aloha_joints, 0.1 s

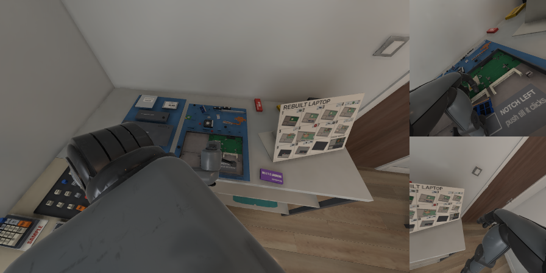R joints 59 74 -26 98 -108 87 -149, 582 -241 430, 0 0 -100, 100 0 0, 96, tips 17 -13 122, 29 106 123, 6 107 125, -18 107 121. L joints -24 38 -36 127 -25 -81 87, 362 264 24, 3 3 -100, -75 -66 -5, 33, tips 17 -12 111, 27 -81 113, 6 -44 75, -13 -40 67. Torso joints 737. Base. Head 48 55. Camera 99 54 662, 39 43 -82, 74 -68 0
[-0.413, 0.660, -0.625, 2.209, -0.441, -1.407, 1.520, 0.35, 0.017, -0.012, 0.111, 0.027, -0.081, 0.113, 0.006, -0.044, 0.075, -0.013, -0.040, 0.067, 1.028, 1.299, -0.457, 1.715, -1.879, 1.527, -2.592, 1.00, 0.017, -0.013, 0.122, 0.029, 0.106, 0.123, 0.006, 0.107, 0.125, -0.018, 0.107, 0.121, 0.737, 0.000, 0.000, 0.000, 0.829, 0.954]

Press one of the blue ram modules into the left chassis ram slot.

[-0.385, 0.585, -0.636, 2.180, -0.475, -1.495, 1.563, 0.35, 0.017, -0.012, 0.111, 0.027, -0.081, 0.113, 0.006, -0.044, 0.075, -0.013, -0.040, 0.067, 1.028, 1.299, -0.457, 1.714, -1.879, 1.526, -2.593, 1.00, 0.017, -0.013, 0.122, 0.029, 0.106, 0.124, 0.006, 0.107, 0.125, -0.018, 0.107, 0.121, 0.737, 0.000, 0.000, 0.000, 0.828, 0.954]
